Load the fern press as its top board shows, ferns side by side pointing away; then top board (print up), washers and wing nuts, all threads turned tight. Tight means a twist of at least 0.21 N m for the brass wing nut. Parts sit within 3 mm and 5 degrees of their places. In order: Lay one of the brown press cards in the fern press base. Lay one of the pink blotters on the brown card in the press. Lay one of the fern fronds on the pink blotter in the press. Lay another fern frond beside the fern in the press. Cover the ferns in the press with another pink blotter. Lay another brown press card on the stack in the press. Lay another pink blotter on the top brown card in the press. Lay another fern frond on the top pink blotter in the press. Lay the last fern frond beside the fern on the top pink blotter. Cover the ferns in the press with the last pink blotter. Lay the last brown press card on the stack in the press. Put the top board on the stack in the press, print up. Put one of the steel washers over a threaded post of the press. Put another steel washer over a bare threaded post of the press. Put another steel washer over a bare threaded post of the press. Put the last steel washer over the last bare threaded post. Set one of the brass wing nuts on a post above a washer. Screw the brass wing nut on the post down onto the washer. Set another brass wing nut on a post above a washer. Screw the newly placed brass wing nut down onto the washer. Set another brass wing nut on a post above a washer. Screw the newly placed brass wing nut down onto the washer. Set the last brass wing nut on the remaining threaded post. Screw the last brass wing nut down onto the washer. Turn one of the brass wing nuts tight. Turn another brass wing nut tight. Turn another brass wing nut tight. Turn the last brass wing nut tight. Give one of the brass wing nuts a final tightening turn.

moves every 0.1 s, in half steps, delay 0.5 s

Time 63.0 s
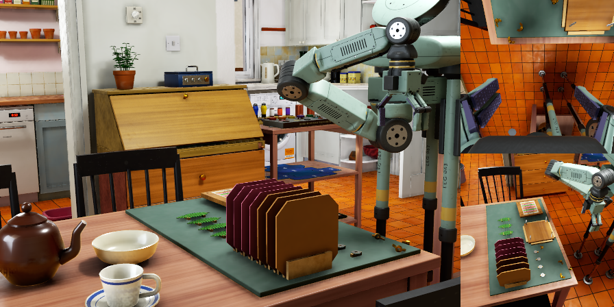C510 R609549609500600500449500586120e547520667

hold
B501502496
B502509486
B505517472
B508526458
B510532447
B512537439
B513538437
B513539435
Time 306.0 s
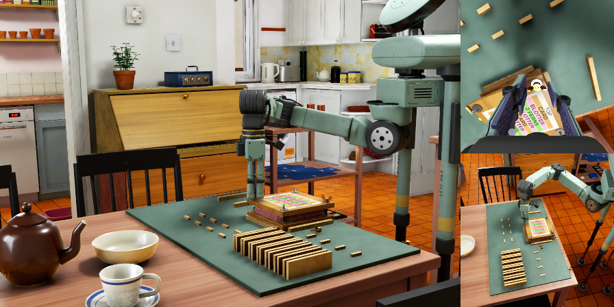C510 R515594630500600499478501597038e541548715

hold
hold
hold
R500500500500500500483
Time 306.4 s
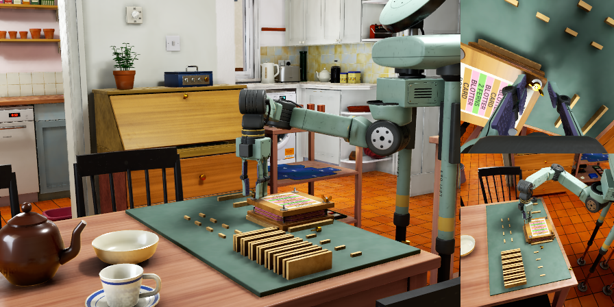C510 R515593630500600500413500549038e540549715

hold
hold
hold
hold
hold
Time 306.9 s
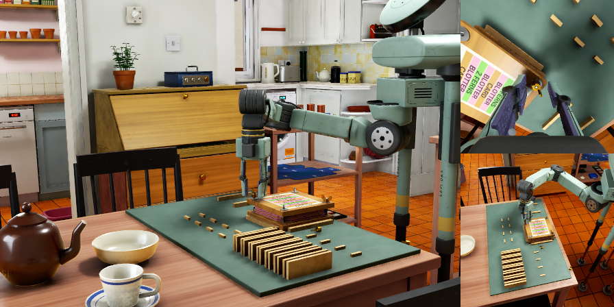C510 R515594630500600500407500538038e540551715

R500500500500526500478
R500500500500572500500
R498500501500606500500
R498500504500622500500
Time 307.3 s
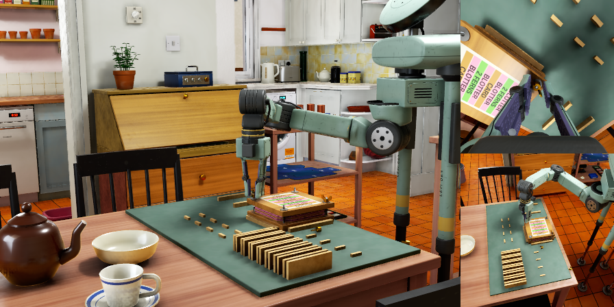C510 R515594629500600500407500538021e540551715

R500500500500620500500
R500500500500622500500
R500500500498620501500
R500500500498622501500
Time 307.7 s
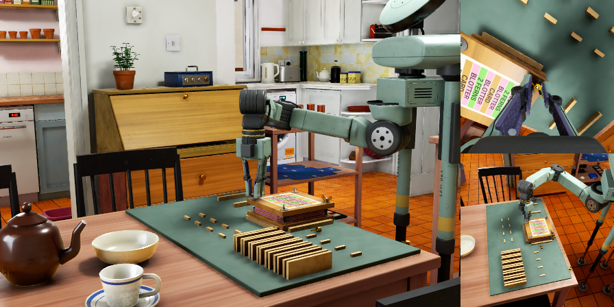C510 R515594629500600500417500556015e540549715

R500500500498622501500
R500500500498622501500
R500500500498620501500e514460500
R500500500498622501500
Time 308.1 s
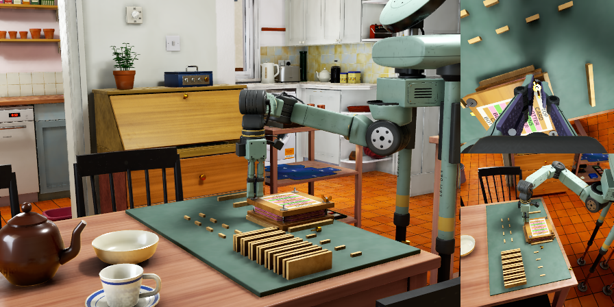C510 R515594630500600500487500599011e541544715

R500500500498622501500e506486501
R500500500498622501500e500498500
R500500500500622500500e498504501
R499500498500622500500e499502498
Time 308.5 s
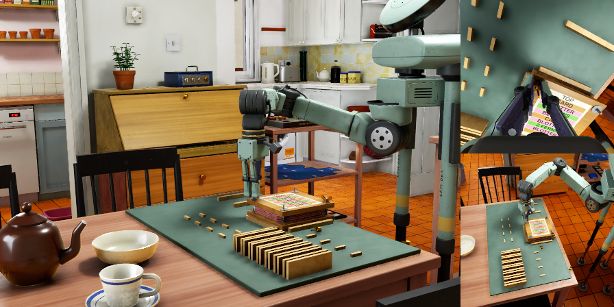C510 R515594630500600500566500575011e543538715

R499500498500622500500
R499500498500622500500e499502498
R499500498501620502500e500502503
R499500498500622500500e499500498
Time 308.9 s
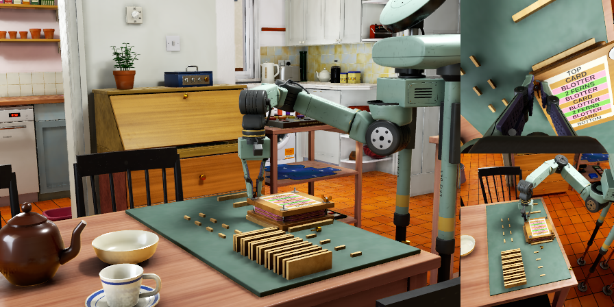C510 R516594630500600500600500500011e545534715

R500500500500622500500e499498498
R498500501500624500500e502494499
R498500501500622500500e497506500
R498500501500620500500e500502500
